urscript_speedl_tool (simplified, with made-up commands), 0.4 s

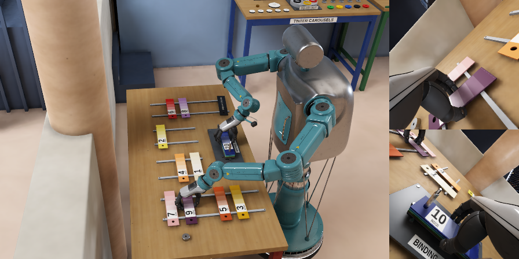R 185 1284 1581, 0 100 1, -99 0 -16, 51, tips 15 14 124, 22 79 125, 4 80 126. L 8 1318 1192, 0 100 0, 99 0 15, 40, tips 15 -19 124, 21 -74 125, 4 -75 125. Base. Camera 1333, 2 61 79, 100 -2 0

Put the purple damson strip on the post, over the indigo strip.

right: speedl(in_tool([-0.034, 0.016, -0.119, 0.00, 0.00, 0.00]), a=5)
right: rq_move(118)
right: set_thumb([0.000, 0.000, 0.000])
right: set_index([0.000, 0.000, 0.000])
right: set_middle([0.000, 0.000, 0.000])
left: speedl(in_tool([0.005, 0.003, -0.038, 0.00, 0.00, 0.00]), a=5)
left: rq_move(188)
left: set_thumb([0.000, 0.000, 0.000])
left: set_index([0.000, 0.000, 0.000])
left: set_middle([0.000, 0.000, 0.000])
set_base([0.000, 0.000, 0.000])
